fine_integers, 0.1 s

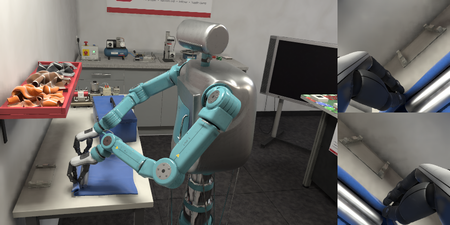R 565 -128 48, 22 -1 -98, 98 -1 22, 0, tips 14 36 125, 22 51 126, 4 51 126. L 568 78 46, 22 0 -98, -98 1 -22, 0, tips 15 -36 125, 21 -50 126, 5 -50 126. Base. Camera 441 1133 768, -21 -91 -37, -98 20 6
56495,-12845,4773,21164,20873,2292,15,1398,3586,12483,2196,5142,12589,375,5060,12594,56790,7761,4604,-20935,21125,-2328,0,1457,-3628,12524,2131,-5044,12567,462,-5024,12609,0,0,0

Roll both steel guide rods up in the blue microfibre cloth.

56299,-12887,4773,21163,20873,2290,0,1712,5479,11818,1987,3823,12026,424,4453,12303,56608,7723,4707,-20878,21071,-2393,0,1644,-5629,11825,1971,-3778,12082,487,-4360,12276,15,-4,1
